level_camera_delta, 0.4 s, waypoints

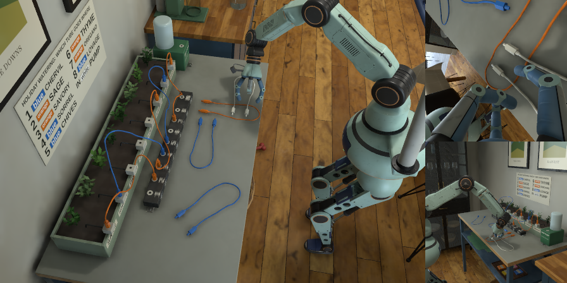R 159 1197 1221, -12 75 -65, 14 66 74, 61, tips 0 26 109, 39 22 146, -38 22 146. Base. Camera 2072, 0 77 64, 100 -1 0

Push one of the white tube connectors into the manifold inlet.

R500508498499500499498t500500500i495498500m504498500 B500500500
